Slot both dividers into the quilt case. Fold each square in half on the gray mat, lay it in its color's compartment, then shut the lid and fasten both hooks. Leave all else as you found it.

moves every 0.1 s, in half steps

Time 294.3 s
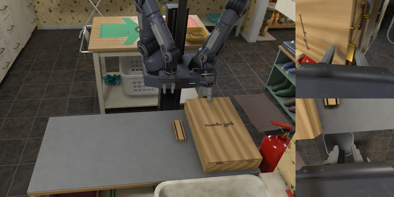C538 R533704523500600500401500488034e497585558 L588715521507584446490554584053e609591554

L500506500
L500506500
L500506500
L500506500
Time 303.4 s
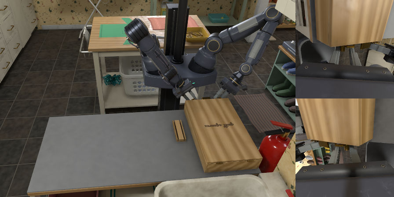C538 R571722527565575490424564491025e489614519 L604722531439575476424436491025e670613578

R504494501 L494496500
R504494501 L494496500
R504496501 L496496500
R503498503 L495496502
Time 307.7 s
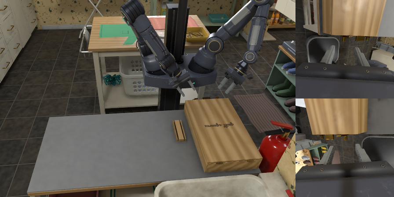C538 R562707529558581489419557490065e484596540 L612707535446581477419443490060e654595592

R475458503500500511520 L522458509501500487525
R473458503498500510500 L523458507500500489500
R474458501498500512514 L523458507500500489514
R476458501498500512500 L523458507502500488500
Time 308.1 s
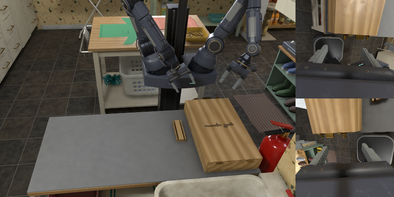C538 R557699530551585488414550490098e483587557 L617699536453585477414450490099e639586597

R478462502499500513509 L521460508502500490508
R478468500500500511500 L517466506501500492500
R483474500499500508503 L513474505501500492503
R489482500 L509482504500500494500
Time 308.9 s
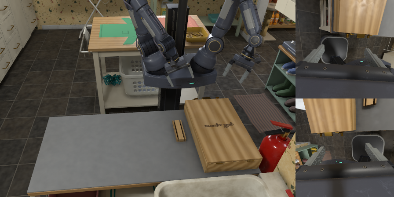C538 R552690530544589488410543490110e480584571 L622690538460589478410457489110e625582602

hold
R499498502
hold
hold
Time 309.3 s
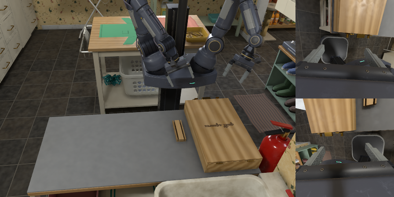C538 R552690530544589488410543490110e480584571 L622690538460589478410457490110e625582602

hold
hold
hold
hold
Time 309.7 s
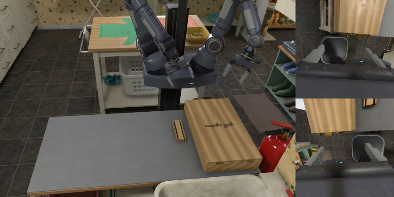C538 R552690530544589488410543490110e480584571 L622690538460589478410457490110e625582602

done
